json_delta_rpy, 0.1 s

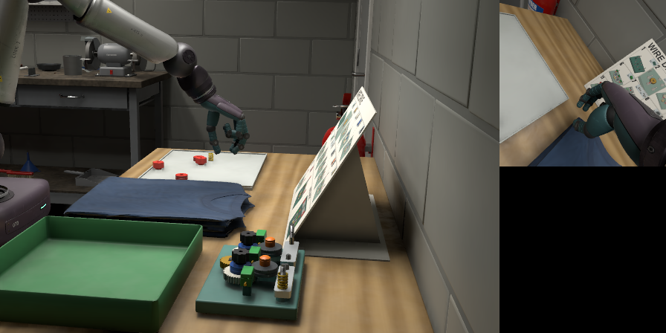R 521 295 115, 0 -1 -100, 90 44 -1, 24, tips 15 27 125, 24 66 126, 6 67 126, -10 40 66, -21 39 60. Base. Camera 733 -1094 412, -11 97 -24, 99 11 2

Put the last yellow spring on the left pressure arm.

{"arm": {"position": {"x": -7.9, "y": 26.8, "z": -3.9}, "rotation": {"roll": 0.2, "pitch": -0.3, "yaw": 2.8}}}
